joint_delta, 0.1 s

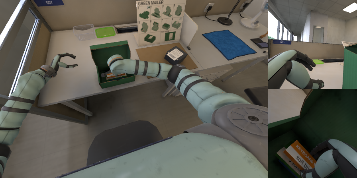R joints 63 28 -59 97 56 -102 103, 540 -27 51, -1 0 -100, 100 1 -1, 34, tips 13 13 104, 17 60 105, 3 61 105. L joints 31 46 -19 94 97 -26 19, 605 187 146, 25 -83 -50, -93 -6 -37, 36, tips 12 -15 104, 17 -64 105, 3 -63 105. Torso joints 202. Base. Head -16 53. Camera 153 -20 551, 42 -17 -89, -28 -96 5

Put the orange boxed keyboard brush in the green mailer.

R491499495492480522492485t501517496i500490497m500493498 L500499500499502499498500t500500500m500500500 B500500500
